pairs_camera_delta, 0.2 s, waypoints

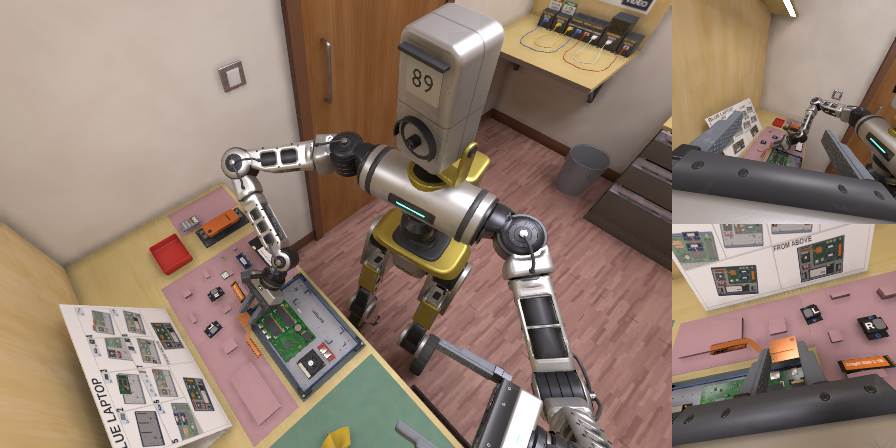R -253 261 997, -55 79 26, -64 -61 47, 37. L 118 211 449, -81 -40 42, 58 -64 50, 110. Base. Camera 1020, -3 -60 -80

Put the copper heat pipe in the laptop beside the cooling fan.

R: position x=+48 y=+18 z=-14 rotation rx=+0.0 ry=-0.3 rz=-0.4 grip=-10 | L: position x=+0 y=+0 z=+0 | base forward=+0 left=+0 turn_left=+0.0
